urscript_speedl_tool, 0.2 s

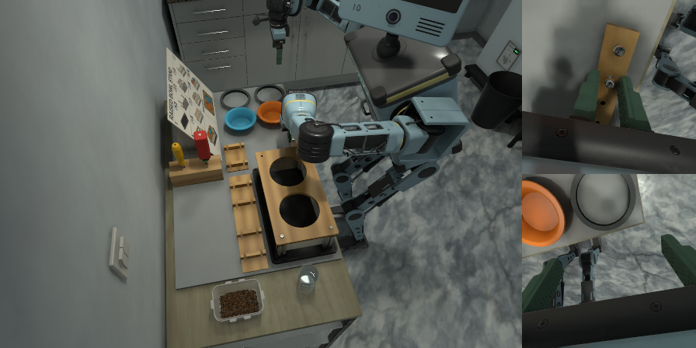R 52 804 1207, -1 100 0, -11 0 99, 110. L 115 995 899, 0 100 -1, 98 0 19, 22. Base. Camera 1858, -1 81 59, 100 2 0

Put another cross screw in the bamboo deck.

speedl(in_tool([0.000, 0.000, 0.000, 0.00, 0.00, 0.00]), a=5) # right
rq_move(0) # right
speedl(in_tool([-0.002, -0.001, -0.003, 0.04, 0.02, 0.04]), a=5) # left
rq_move(255) # left
set_base([0.000, 0.000, 0.00])
